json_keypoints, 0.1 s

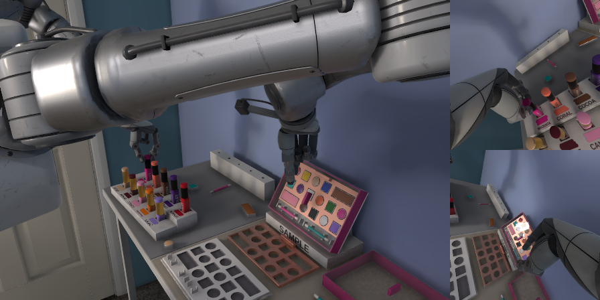R 524 -258 250, 0 0 -100, 92 39 -1, 14, tips 15 30 134, 17 72 136, 7 47 80, -11 43 71. L 535 290 117, 0 2 -100, -99 12 0, 10, tips 16 -37 134, 26 -65 135, 7 -62 135, -11 -47 60. Camera -79 -683 614, 64 66 -39, 71 -71 -3
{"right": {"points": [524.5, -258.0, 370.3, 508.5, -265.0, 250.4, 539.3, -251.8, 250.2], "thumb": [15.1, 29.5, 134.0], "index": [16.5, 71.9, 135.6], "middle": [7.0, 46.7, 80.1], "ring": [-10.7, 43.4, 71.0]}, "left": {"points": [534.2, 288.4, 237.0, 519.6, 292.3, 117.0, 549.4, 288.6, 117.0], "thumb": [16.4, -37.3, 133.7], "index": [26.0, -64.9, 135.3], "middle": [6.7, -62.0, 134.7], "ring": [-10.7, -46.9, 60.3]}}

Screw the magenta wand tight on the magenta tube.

{"right": {"points": [524.7, -258.5, 370.4, 508.8, -265.3, 250.5, 539.4, -252.2, 250.3], "thumb": [14.6, 29.2, 134.0], "index": [16.1, 71.3, 135.6], "middle": [6.9, 46.6, 79.7], "ring": [-10.7, 43.5, 70.7]}, "left": {"points": [533.6, 291.9, 237.2, 525.7, 296.8, 117.2, 543.5, 287.6, 117.3], "thumb": [17.0, -51.9, 128.9], "index": [24.1, -55.7, 132.2], "middle": [6.5, -55.3, 131.7], "ring": [-10.6, -47.0, 60.3]}}
